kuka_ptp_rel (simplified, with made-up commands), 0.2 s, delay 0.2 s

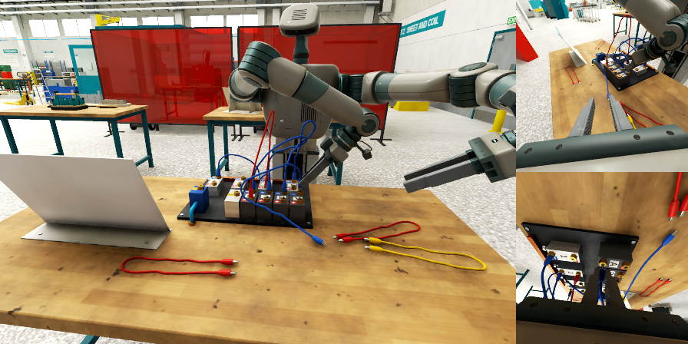R joints 104 -13 -114 95 -68 100 12, 441 25 979, -2 -63 -78, 100 -4 0, 13. L joints 98 33 -114 44 -16 97 77, 704 236 1101, -31 -78 -55, -93 36 2, 34. Torso joints 730. Base. Camera 1271 -19 1327, -93 -12 -36, -13 99 0

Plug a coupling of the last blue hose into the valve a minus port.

R: GRIP(0.4)
L: PTP_REL {A1 -0.02, A2 -0.02, A3 0.00, A4 -0.06, A5 0.01, A6 0.03, A7 -0.01}
